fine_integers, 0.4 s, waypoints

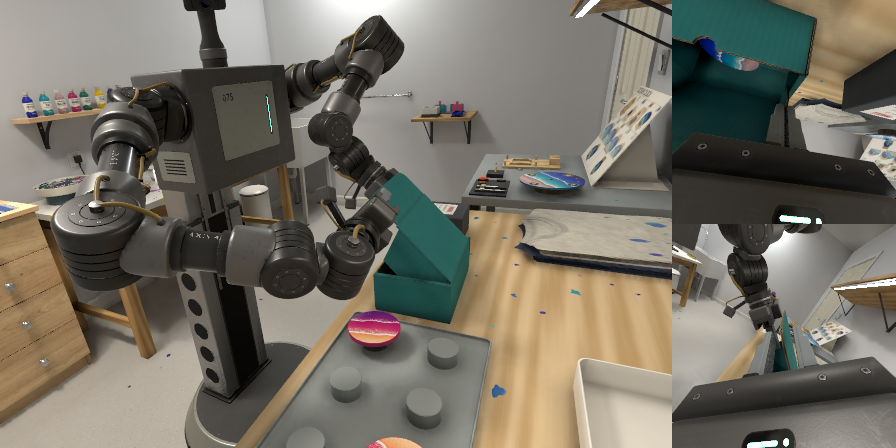R 538 -144 219, -17 98 11, 71 4 71, 26. L 551 36 126, 76 4 -64, -7 100 -2, 2. Base. Camera 816 -762 449, -48 80 -37, 87 49 -8
53785,-14356,21866,-5196,-16554,-17262,2644,55078,3551,12590,-963,22677,158,243,0,0,0

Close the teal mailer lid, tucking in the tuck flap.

53790,-14342,21854,-5204,-16556,-17269,2478,55120,3560,12543,-988,22674,138,417,2,0,0
